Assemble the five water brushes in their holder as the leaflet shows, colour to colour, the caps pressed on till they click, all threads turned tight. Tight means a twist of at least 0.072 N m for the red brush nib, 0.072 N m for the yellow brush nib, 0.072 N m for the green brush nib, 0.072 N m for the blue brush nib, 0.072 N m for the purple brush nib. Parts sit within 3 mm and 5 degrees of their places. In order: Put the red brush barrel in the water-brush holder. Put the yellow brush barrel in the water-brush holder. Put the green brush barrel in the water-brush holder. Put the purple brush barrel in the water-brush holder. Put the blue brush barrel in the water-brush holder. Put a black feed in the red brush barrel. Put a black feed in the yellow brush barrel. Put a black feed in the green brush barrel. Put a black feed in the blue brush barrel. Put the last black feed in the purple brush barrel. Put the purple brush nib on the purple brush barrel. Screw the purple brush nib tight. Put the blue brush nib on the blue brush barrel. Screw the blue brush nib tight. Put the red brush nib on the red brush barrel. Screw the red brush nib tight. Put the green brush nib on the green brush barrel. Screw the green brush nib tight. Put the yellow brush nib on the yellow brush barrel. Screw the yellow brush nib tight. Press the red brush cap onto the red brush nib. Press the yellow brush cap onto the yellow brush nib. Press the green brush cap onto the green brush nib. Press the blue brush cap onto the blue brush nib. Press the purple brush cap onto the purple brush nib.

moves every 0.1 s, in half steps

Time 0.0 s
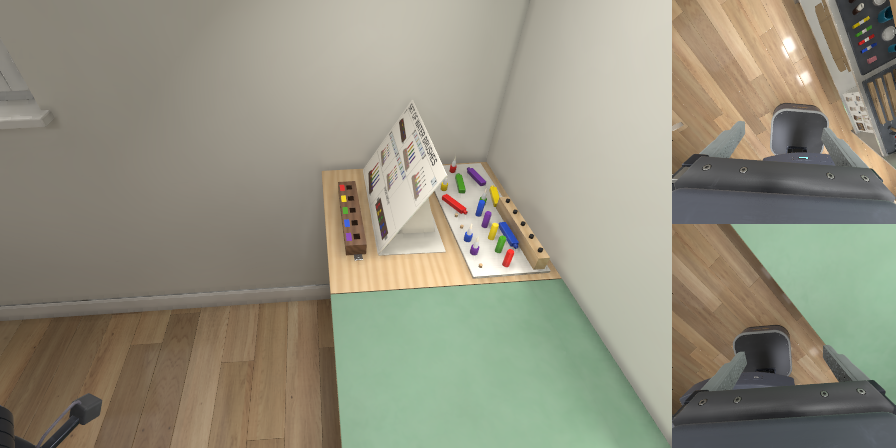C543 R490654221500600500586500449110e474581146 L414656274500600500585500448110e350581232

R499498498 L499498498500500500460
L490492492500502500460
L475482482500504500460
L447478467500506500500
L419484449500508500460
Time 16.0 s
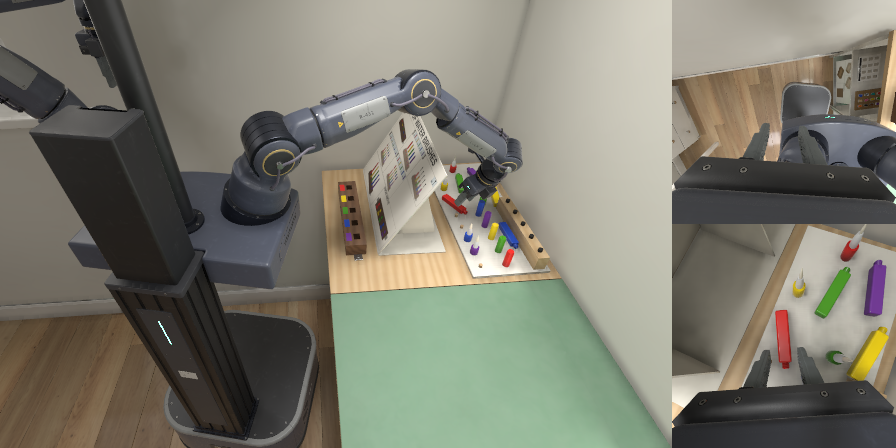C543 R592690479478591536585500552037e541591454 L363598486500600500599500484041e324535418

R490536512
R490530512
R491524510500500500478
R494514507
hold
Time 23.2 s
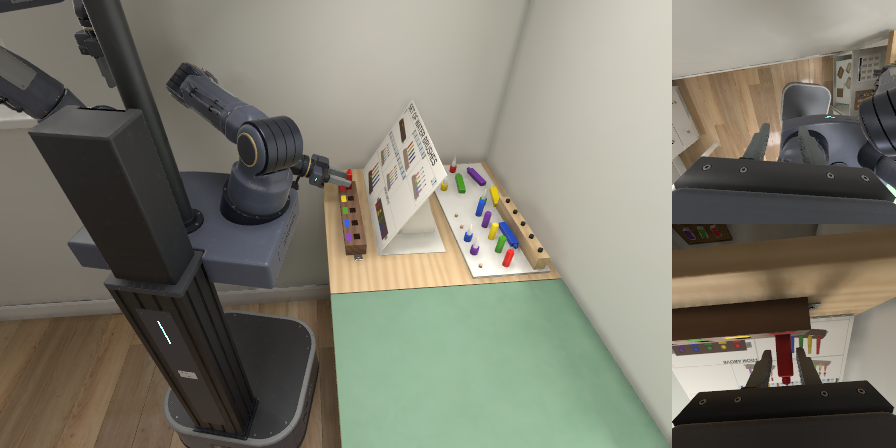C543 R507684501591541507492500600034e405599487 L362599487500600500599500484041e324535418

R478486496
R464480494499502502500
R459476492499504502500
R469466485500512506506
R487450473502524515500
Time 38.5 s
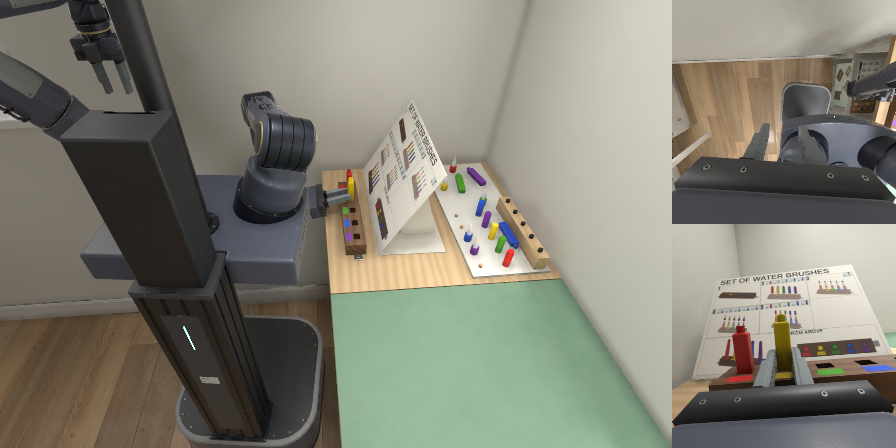C543 R507686487597478508508500400021e443624506 L364598478500600500600500494041e334535406

R501500498500500500513
hold
hold
hold
R491502496
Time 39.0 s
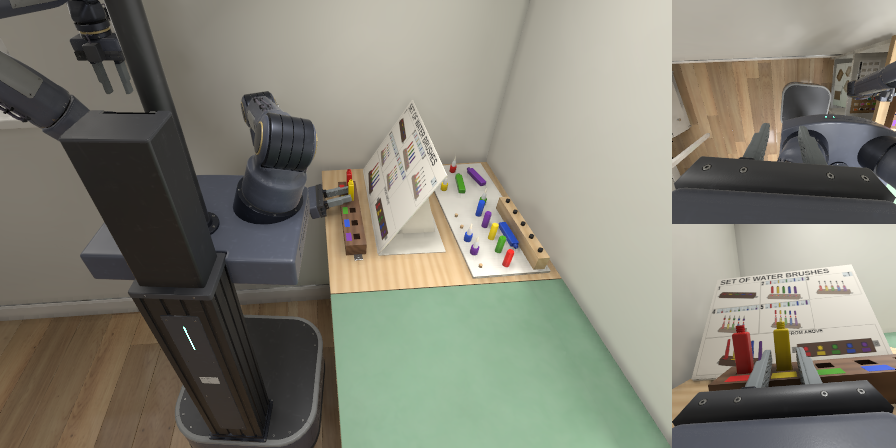C543 R507686487597478508508500400034e443625506 L364598478500600500600500494041e334535406

R472506495
R452508496
R444510495
R428508497501500503500
R408500499500498506500e437480474
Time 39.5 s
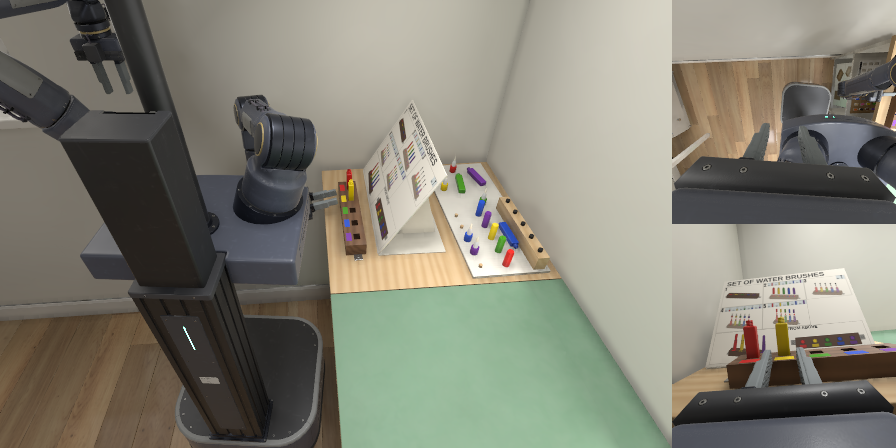C543 R494688486597479507508500400034e437625503 L364598478500600500600500494041e334535406

R404480509499496513504e415446465
R413452519498494521500e427402473
R441424528498492527500e469368492 Le500500500
R472404536496490531500
R495388543495490533500
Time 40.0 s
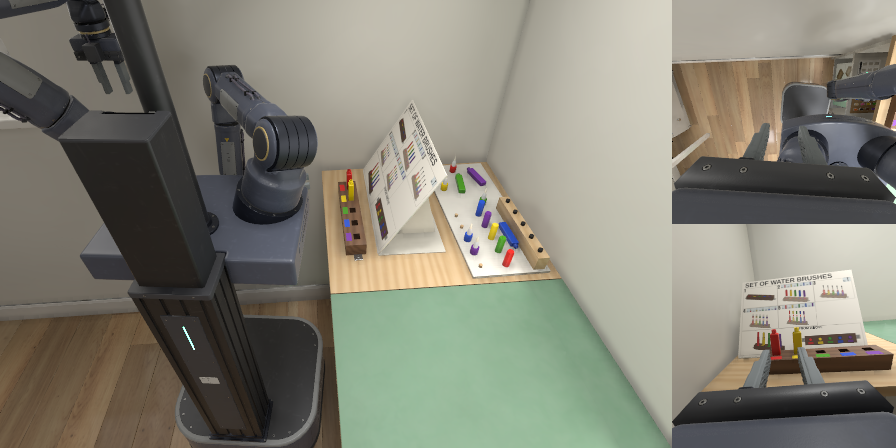C543 R476676491599495513513500401038e425598498 L364599478500600500600500494041e334535406

R512386546495490533500
R523390544494488530500
R533388546494486530500
R544394546494484530500
R552400547492482529500
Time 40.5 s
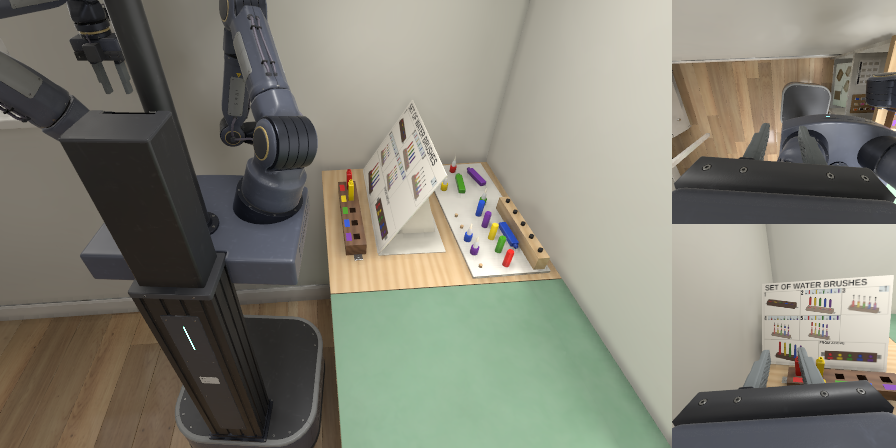C543 R481644505593528525526500403038e450553490 L364599478501600500600499494041e334535406

R565410548491478527500
R575418550493476523500
R588426549492472520500
R599436549492468519500
R607450545491466516500
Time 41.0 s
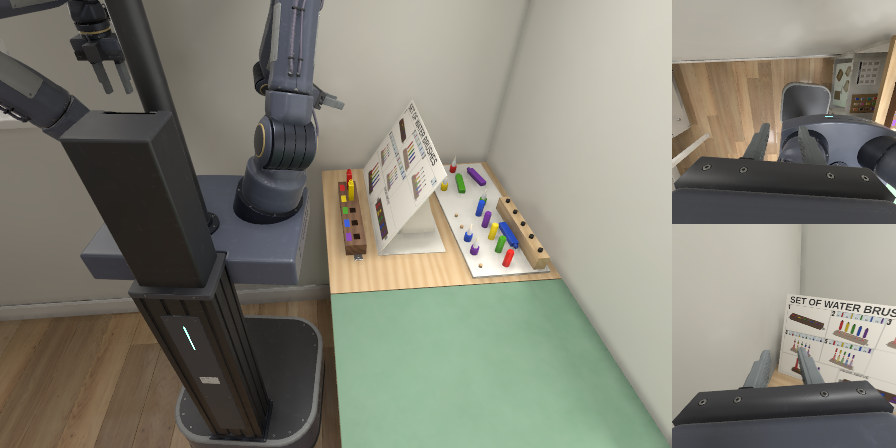C543 R499626517578548540545500411038e486530461 L364599478501600500600499494041e334535406

R612464543493466512500
R615478540494464510500
R619486537494464509500
R620494534495464507500
R618502528493464506500
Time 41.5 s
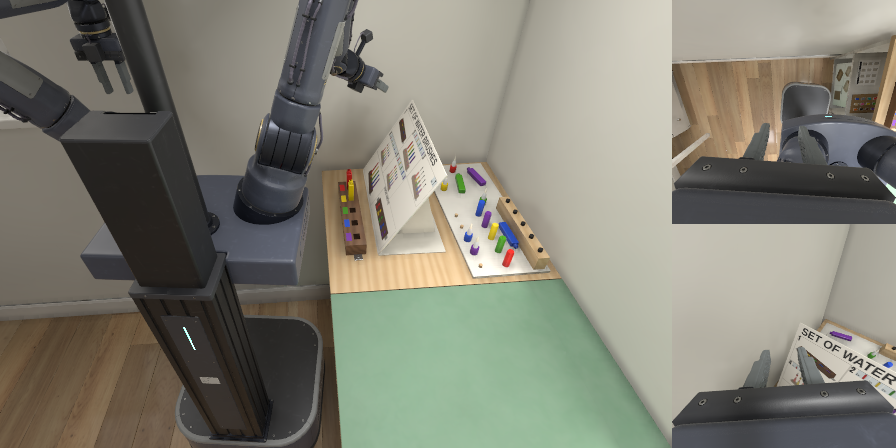C543 R533619529554559559574500432038e500528440 L365598478500600500600500494041e334535406

R615510521491466507500
R602514513491470507500
R592518507489474506500
R598526497484472508500
R609536488480468511500
